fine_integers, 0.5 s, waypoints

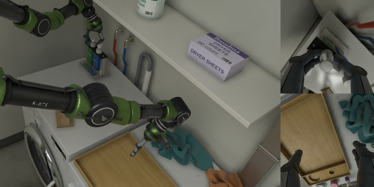R 661 -165 138, 0 0 -100, 100 0 0, 126, tips 0 -75 146, 12 74 147, -12 74 147. L 612 589 166, -1 0 -100, 79 -61 -1, 26, tips 0 22 144, 12 -21 146, -12 -21 146. Base. Camera 233 -753 1086, 36 65 -67, 92 -35 15
66132,-16490,13779,-22203,-22207,49,12610,0,-7484,14560,1151,7361,14675,-1151,7361,14675,61234,58866,16605,-28103,-13866,99,2584,0,2187,14448,1152,-2111,14619,-1151,-2103,14587,0,0,0

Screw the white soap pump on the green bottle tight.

66158,-16472,13764,-22205,-22209,30,12610,0,-7483,14560,1152,7361,14675,-1151,7361,14675,61278,58845,16667,-29673,-10329,65,1110,0,1671,14350,1152,-1627,14559,-1151,-1715,14586,-4,-7,0
